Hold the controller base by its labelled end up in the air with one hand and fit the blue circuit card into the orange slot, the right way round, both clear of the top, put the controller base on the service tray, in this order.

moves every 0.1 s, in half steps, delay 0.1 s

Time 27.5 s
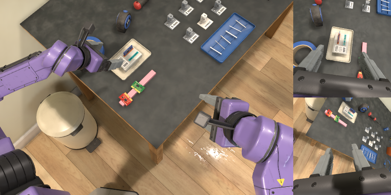C569 R523656305465575556514445582045e544631192 L458691364545575548573500431085e358679318

done
